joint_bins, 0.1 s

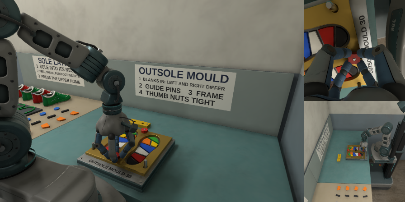R joints -95 124 1 131 0 48 -149, 284 32 62, -1 0 -100, -51 86 1, 24, tips 0 -22 156, 21 0 157, 0 22 157, -22 0 156. Torso joints 516. Base. Camera -138 -315 450, 84 42 -34, 44 -90 0

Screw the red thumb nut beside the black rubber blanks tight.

136 123 124 132 128 127 164 15 128 128 128 128 128 128 128 128 128 128 128 128 128 128 128 128
